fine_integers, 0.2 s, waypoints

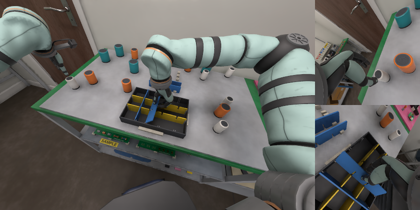R 462 -124 76, 22 40 -89, -47 -76 -45, 0, tips 13 33 104, 18 42 105, 6 43 105. L 699 226 113, 0 0 -100, -87 -49 0, 42, tips 12 -12 104, 18 -67 105, 4 -67 105. Base. Head -17 38. Camera 218 -27 413, 56 -23 -80, -28 -96 8
46231,-12365,7640,-25777,7344,-1470,0,1330,3321,10374,1780,4233,10506,562,4314,10472,69927,22632,11340,-27059,15898,68,4170,1238,-1250,10392,1772,-6674,10513,353,-6685,10479,0,0,0,-2981,6546

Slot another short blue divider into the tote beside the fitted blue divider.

46583,-11704,7712,-27304,7809,-884,0,1697,6114,8876,1575,2300,9400,388,3375,9955,69963,22711,11289,-27067,15901,73,4195,1232,-1218,10394,1768,-6694,10515,353,-6702,10483,1,0,-2,-2976,6543
